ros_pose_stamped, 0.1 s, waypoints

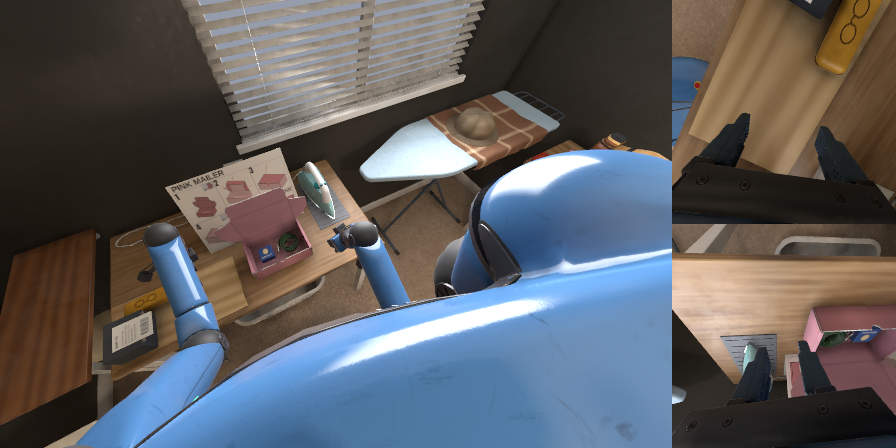R 415 -190 154, 49 12 -87, -23 97 0, 36. L 527 306 115, -8 20 -98, 95 33 -1, 82. Base. Camera 91 -30 861, 46 -23 -86, -44 -90 0
right_pose: {position: {x: 0.4145, y: -0.1902, z: 0.1540}, orientation: {x: -0.111, y: 0.959, z: 0.031, w: 0.258}}
right_gripper: {position: 0.0362}
left_pose: {position: {x: 0.5267, y: 0.3064, z: 0.1153}, orientation: {x: -0.577, y: -0.809, z: -0.060, w: 0.091}}
left_gripper: {position: 0.0820}
base: {forward: 0.0000, left: 0.0000, turn_left: 0.000}

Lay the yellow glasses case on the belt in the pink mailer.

right_pose: {position: {x: 0.4147, y: -0.1898, z: 0.1543}, orientation: {x: -0.107, y: 0.960, z: 0.029, w: 0.256}}
left_pose: {position: {x: 0.5427, y: 0.3832, z: 0.1070}, orientation: {x: -0.613, y: -0.769, z: -0.093, w: 0.155}}
base: {forward: 0.0000, left: -0.0003, turn_left: -0.001}
